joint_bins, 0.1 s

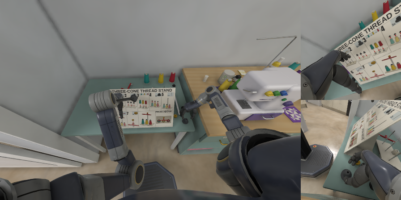R joints 61 50 -67 53 84 -98 -81, 417 -340 64, -33 9 -94, 26 96 0, 46, tips 15 17 124, 24 77 125, 6 78 125, -10 41 66, -21 39 60. L joints -62 34 50 117 -31 -98 -8, 454 95 242, 0 0 -100, -100 0 0, 96, tips 15 12 123, 21 -106 124, 4 -106 125, -13 -107 122, -28 -104 102. Torso joints 613. Base. Camera 108 -14 718, 61 -10 -78, -16 -99 0

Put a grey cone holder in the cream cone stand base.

127 128 124 124 130 131 125 97 128 130 128 128 126 128 128 126 128 128 128 128 128 128 128 128 128 128 128 128 128 128 255 128 128 128 128 128 128 128 128 128 128 128 128 128 128 128 128 128 128 128
